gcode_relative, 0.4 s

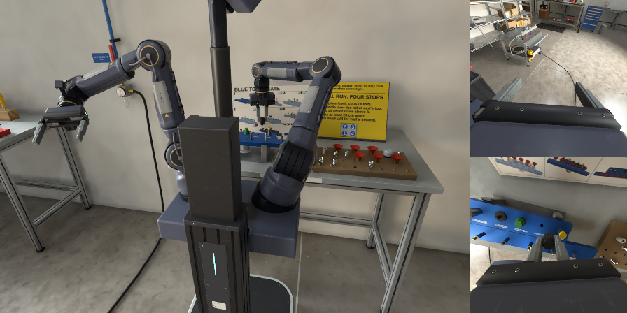R 464 -29 154, 0 0 -100, 32 -95 0, 24. L -169 475 297, -86 -32 -41, -35 94 0, 110. Base. Camera -784 -235 608, 86 24 -46, 24 -97 -4

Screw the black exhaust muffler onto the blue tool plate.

T1 G91 G1 X4.1 Y15.9 Z-29.8 A0.2 B-0.1 C12.1 S0.0
T2 G91 G1 X-0.2 Y0.1 Z-0.1
